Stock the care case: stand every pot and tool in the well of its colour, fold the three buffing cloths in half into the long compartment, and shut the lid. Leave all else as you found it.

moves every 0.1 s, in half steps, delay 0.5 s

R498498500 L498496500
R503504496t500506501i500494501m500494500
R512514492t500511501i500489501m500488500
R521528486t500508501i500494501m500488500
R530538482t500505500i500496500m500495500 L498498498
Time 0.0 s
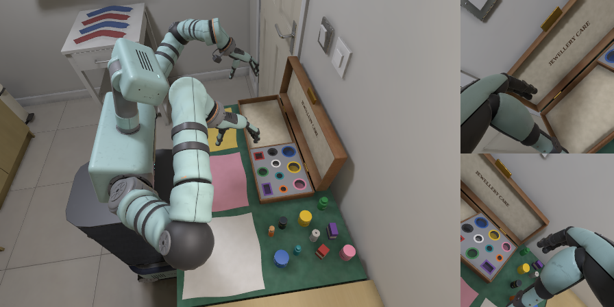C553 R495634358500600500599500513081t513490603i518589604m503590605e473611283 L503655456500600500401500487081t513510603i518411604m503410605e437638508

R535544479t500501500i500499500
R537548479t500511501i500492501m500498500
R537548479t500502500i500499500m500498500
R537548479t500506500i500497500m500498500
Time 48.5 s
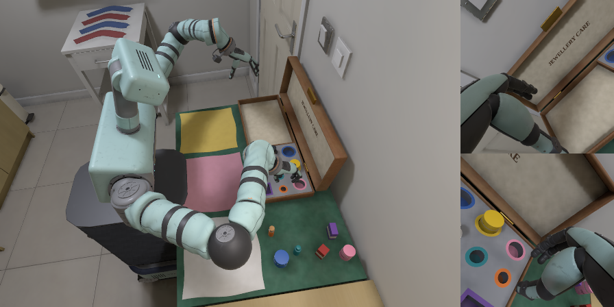C553 R535694360500600500600500508039t512514605i518565606m503565605e489635289 L503655456500600500401500487081t513510603i518411604m503410605e437638508

R548498445500504498500
R548498445500504498500
R548498445500504498500
R550498445500504498500
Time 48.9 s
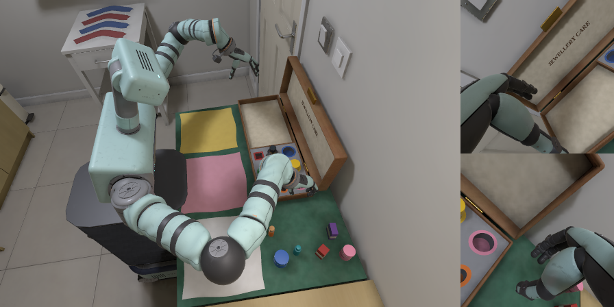C553 R546693348500600500600500506039t512514605i518565606m503565605e486636282 L503655456500600500401500487081t513510603i518411604m503410605e437638508

R548502447500504500500
R538522455498504500500
R527540469
R514550482
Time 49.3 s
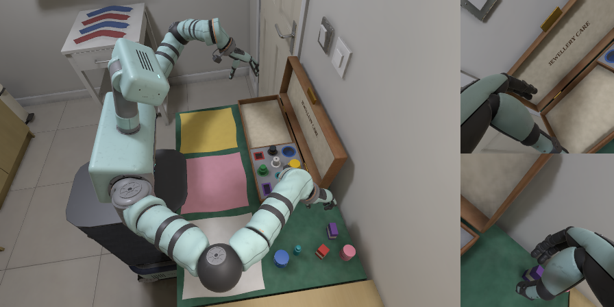C553 R557694335500600500600500503039t512514605i518565606m503565605e484638279 L503655456500600500401500487081t513510603i518411604m503410605e437638508

R503550495
R498540500
R496526501
R498512502
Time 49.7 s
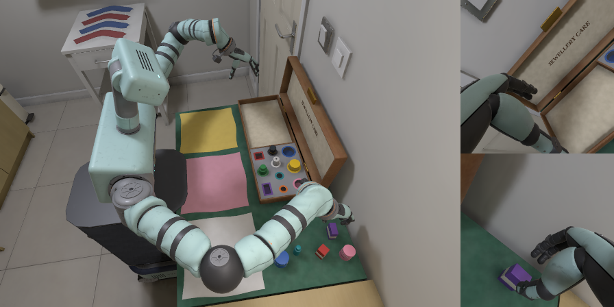C553 R567697325500600500600500500039t512514605i518565606m503565605e485641279 L503655456500600500401500487081t513510603i518411604m503410605e437637508

hold
hold
hold
Rt500506500i500494500m500495500
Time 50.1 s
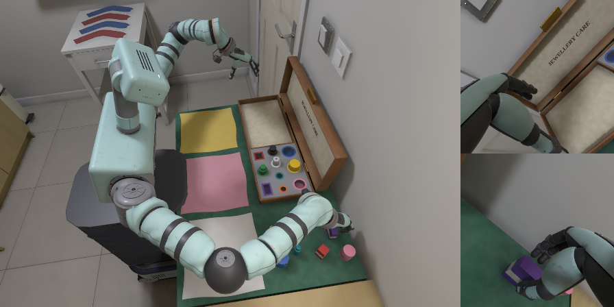C553 R569708323500600500600500500039t512514605i518565606m503565605e486647280 L503655456500600500401500487081t513510603i518411604m503410605e437637508

hold
Rt500506500i500494500m500495500
Rt500505500i500493500m500495500
Rt500504500i500493500m500495500
Rt500504500i500493500m500495500
Rt500505500i500493500m500494500
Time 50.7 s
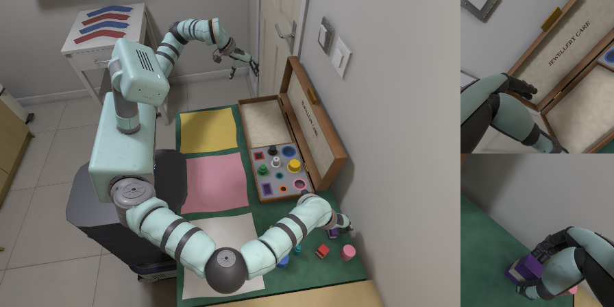C553 R569709324500600500600500500037t513515605i518564606m503564605e486648280 L503655456500600500401500487081t513510603i518411604m503410605e437637508

Ri500493500m500494500
Rt500499500i499498499m500494500
Rt501505499i499495498m500499499
Rt501512497i499493497m500499498
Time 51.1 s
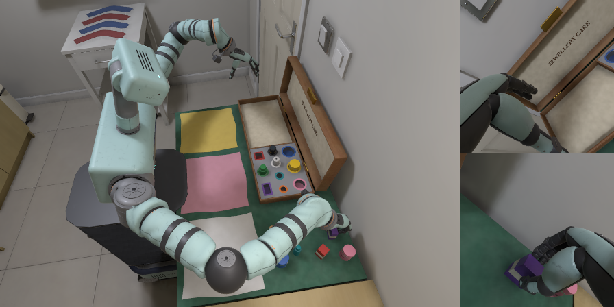C553 R569709324500600500600500500023t513521605i518555606m503558605e486648280 L503655456500600500401500487081t513510603i518411604m503410605e437637508

Rt502518495i500490497m501498498
hold
Ri499489496
Rt501515496m500496499
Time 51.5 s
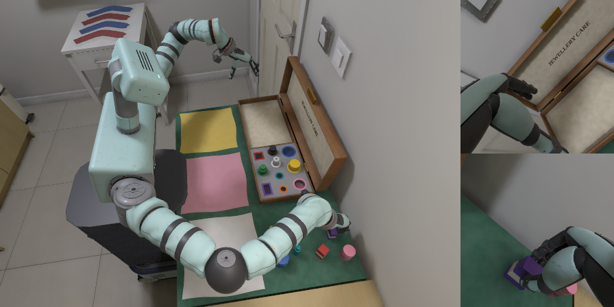C553 R569709324500600500600500500017t512522605i518551607m503552606e486647280 L503655456500600500401500487081t513510603i518411604m503410605e437637508

hold
hold
R498480500
R496462499
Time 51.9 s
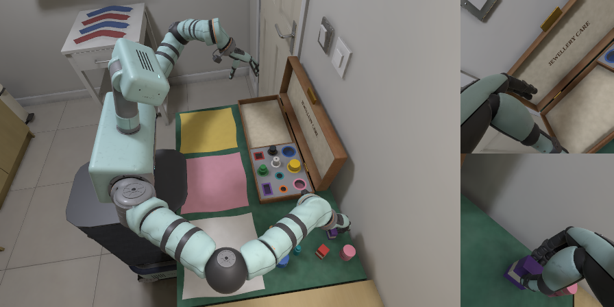C553 R569709324500600500600500500016t513524605i519551606m504553605e486648280 L503655456500600500401500487081t513510603i518411604m503410605e437637508

R494446501
R491436506
R473448523
R453468537500498500500
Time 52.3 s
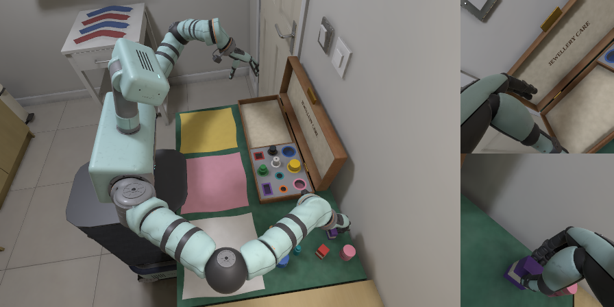C553 R569709324500600500600500500015t512524605i518551606m504553605e486648280 L503655456500600500401500487081t513510603i518411604m503410605e437637508

R444482545
R441492549502498500500
R441498549502498500500
R441500549500496500500t503515495m500496498
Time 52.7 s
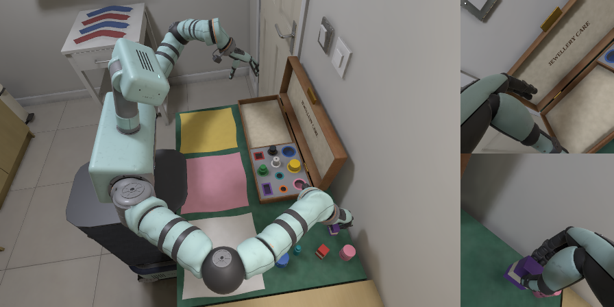C553 R567697325500600500600500500015t512524605i518551606m504553605e484641279 L503655456500600500401500487081t513510603i518411604m503410605e437637508

R441498549
R441496549
R439496548502498502500
R439498548502496502500
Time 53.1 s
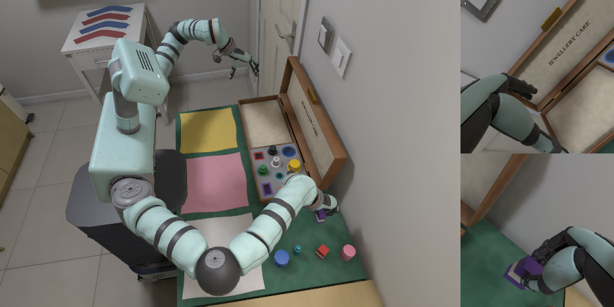C553 R557694334501600500600499501015t512524605i518551606m504553605e483639278 L503655456500600500401500487081t513510603i518411604m503410605e437637508

R441498549500496500500
R441498549
R441498549500498500500
R443500547500496500500
